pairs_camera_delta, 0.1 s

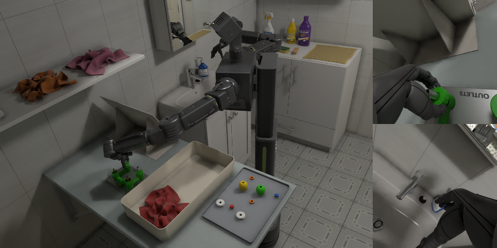R 219 -461 2144, 11 83 55, -73 -31 61, 81, tips 13 -10 103, 18 89 104, 3 90 105, -11 90 102, -24 88 86. L -305 200 1538, 12 82 55, 4 55 -83, 30, tips 11 -17 104, 20 -59 106, 6 -60 105, -8 -36 47, -18 -35 43. Base. Camera 1038, -11 -82 -55

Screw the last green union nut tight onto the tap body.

R: position x=+0 y=+0 z=+0 rotation rx=+0.0 ry=+0.0 rz=+0.1 | L: position x=+0 y=+0 z=+0 rotation rx=-0.6 ry=-3.9 rz=-2.1 grip=-13 thumb thumb_x=+0 thumb_y=+1 thumb_z=+0 index index_x=-1 index_y=+0 index_z=+0 middle middle_x=+1 middle_y=+0 middle_z=+0 ring ring_x=+0 ring_y=+0 ring_z=+0 little little_x=+1 little_y=+1 little_z=+0 | base forward=+0 left=+0 turn_left=+0.0
